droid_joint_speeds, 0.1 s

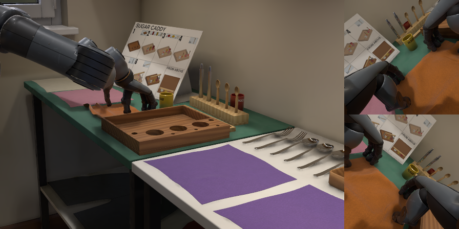R joints 49 57 -73 117 27 -64 75, 557 -91 816, 1 1 -100, 99 15 1, 46, tips 16 16 123, 26 79 125, 6 77 124, -15 77 121. L joints 60 56 -83 116 29 -62 82, 562 77 817, 1 0 -100, -99 14 -1, 46, tips 17 -16 124, 27 -79 125, 6 -77 124, -15 -77 121. Torso joints 601. Base. Camera -118 -1432 1264, 50 82 -29, 86 -51 2

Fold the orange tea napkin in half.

[0.00, 0.00, 0.00, 0.00, 0.00, 0.00, 0.00, 0.55, 0.006, 0.034, -0.001, 0.002, -0.031, 0.000, 0.000, 0.000, 0.000, 0.002, -0.029, 0.000, -0.01, -0.01, 0.00, -0.01, -0.01, 0.00, 0.01, 0.54, -0.002, -0.024, 0.000, 0.000, 0.021, 0.000, 0.000, 0.012, -0.002, 0.002, 0.028, 0.000, 0.000, 0.000, 0.000, 0.00]
